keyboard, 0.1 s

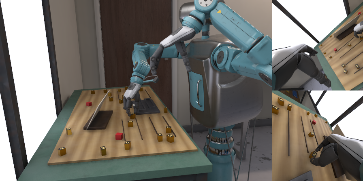R -33 360 1039, 0 100 0, -63 0 -77, 16, tips 15 24 124, 15 68 126, 6 43 75. L 111 118 748, 0 100 0, 99 0 12, 96, tips 15 12 123, 21 -106 124, 4 -106 125. Base. Camera 401, -1 24 97, 100 4 0

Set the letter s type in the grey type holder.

R> f1 x7 thumb 0 1 0 index 1 -2 0
